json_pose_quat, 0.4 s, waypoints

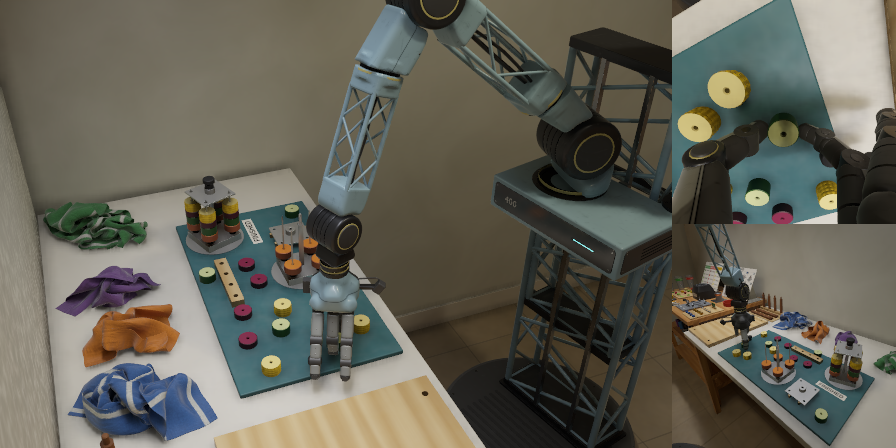R 618 -94 38, 0 1 -100, 63 78 1, 35, tips 0 -31 176, 30 114 166, 0 27 178, -30 116 164. Camera 1274 897 1104, -46 -70 -55, -83 55 0
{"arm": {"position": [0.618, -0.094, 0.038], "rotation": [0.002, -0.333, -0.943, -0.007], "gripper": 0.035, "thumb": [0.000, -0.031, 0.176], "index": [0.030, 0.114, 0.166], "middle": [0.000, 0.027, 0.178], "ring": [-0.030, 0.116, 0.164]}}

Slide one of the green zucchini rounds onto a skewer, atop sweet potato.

{"arm": {"position": [0.599, -0.137, 0.089], "rotation": [0.002, -0.333, -0.943, -0.008], "gripper": 0.020, "thumb": [0.000, -0.026, 0.175], "index": [0.030, 0.106, 0.171], "middle": [0.000, 0.020, 0.175], "ring": [-0.030, 0.102, 0.173]}}
